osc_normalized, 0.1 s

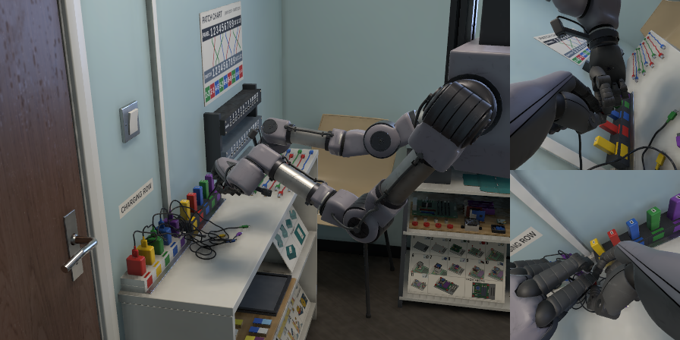R 704 60 132, -17 85 -50, 92 -5 -39, 1, tips 15 35 108, 22 56 111, 5 45 64, -12 42 57, -28 40 52. L 706 66 153, 62 -19 -76, -44 72 -54, 5, tips 21 -39 124, 21 -53 122, 5 -66 125, -11 -33 67, -26 -32 61. Base. Camera -266 1367 785, 52 -78 -34, -84 -55 -3

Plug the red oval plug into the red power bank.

[0.000, 0.000, 0.000, 0.000, 0.000, 0.000, 0.98, -0.001, -0.008, -0.006, 0.000, 0.000, 0.000, 0.000, 0.000, 0.000, 0.000, 0.000, 0.000, 0.000, 0.000, 0.000, 0.000, 0.000, 0.000, 0.000, 0.000, 0.000, 1.00, 0.000, 0.000, 0.000, 0.000, 0.000, 0.000, 0.000, 0.000, 0.000, 0.000, 0.000, 0.000, 0.000, 0.000, 0.000, 0.000, 0.000, 0.000]
